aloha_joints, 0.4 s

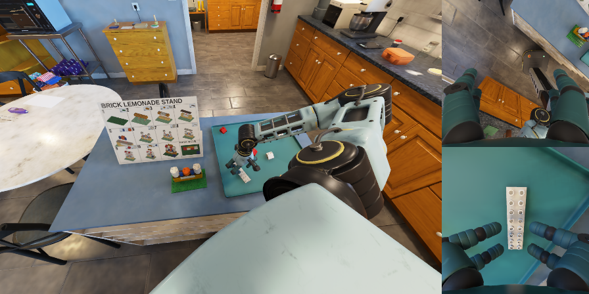R joints 42 88 -79 126 -116 61 142, 303 -346 39, 0 0 -100, 14 99 0, 34, tips 19 -25 109, 19 26 110, -19 25 109, -19 -25 109. L joints 2 136 27 86 139 -113 108, 354 353 565, 0 0 -100, 0 -100 0, 112, tips 19 66 131, 19 -66 131, -19 -66 131, -19 66 131. Torso joints 803. Base. Head -41 52. Camera 108 -50 645, 46 -40 -79, -66 -75 0
[0.030, 2.368, 0.475, 1.501, 2.422, -1.978, 1.879, 1.00, 0.019, 0.066, 0.131, 0.019, -0.066, 0.131, -0.019, -0.066, 0.131, -0.019, 0.066, 0.131, 0.724, 1.542, -1.387, 2.200, -2.018, 1.060, 2.481, 0.31, 0.019, -0.025, 0.109, 0.019, 0.026, 0.110, -0.019, 0.025, 0.109, -0.019, -0.025, 0.109, 0.803, 0.000, 0.000, 0.000, -0.722, 0.915]

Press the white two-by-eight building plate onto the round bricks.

[0.031, 2.368, 0.475, 1.502, 2.421, -1.977, 1.880, 1.00, 0.019, 0.066, 0.131, 0.019, -0.066, 0.131, -0.019, -0.066, 0.131, -0.019, 0.066, 0.131, 0.721, 1.542, -1.389, 2.198, -2.021, 1.058, 2.496, 0.31, 0.019, -0.026, 0.110, 0.019, 0.026, 0.110, -0.019, 0.025, 0.110, -0.019, -0.024, 0.109, 0.803, 0.000, 0.000, 0.000, -0.719, 0.915]
